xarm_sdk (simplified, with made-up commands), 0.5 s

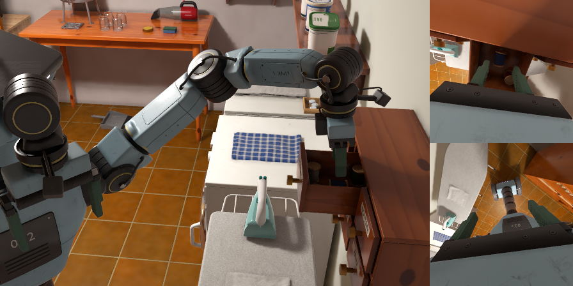R 290 32 138, 0 0 -100, 0 -100 0, 110. L 408 573 83, 10 11 -99, 70 -71 -1, 50. Camera 851 -109 627, -66 52 -54, 62 78 0
right.set_servo_cartesian([290.0, 32.5, 137.7, -179.9, 0.0, 0.0])
right.set_gripper_position(850)
left.set_servo_cartesian([408.3, 572.9, 83.3, -179.6, -8.6, 44.6])
left.set_gripper_position(388)

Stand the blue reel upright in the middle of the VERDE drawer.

right.set_servo_cartesian([289.9, 32.6, 137.6, -179.9, 0.0, 0.0])
left.set_servo_cartesian([409.9, 580.8, 29.4, -179.9, -6.2, 45.0])
